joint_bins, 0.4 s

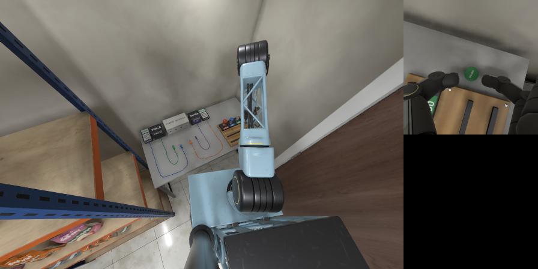R joints 9 63 -18 108 26 -11 107, 663 -356 851, 23 -42 -88, -85 -52 3, 38, tips 0 -32 158, 30 124 157, 0 29 160, -30 124 158. Torso joints 692. Base. Camera 8 193 1828, 52 -7 -85, -14 -99 0

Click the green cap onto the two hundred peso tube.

128 137 126 123 118 127 143 64 128 128 128 128 128 128 128 128 128 128 128 128 127 128 128 128
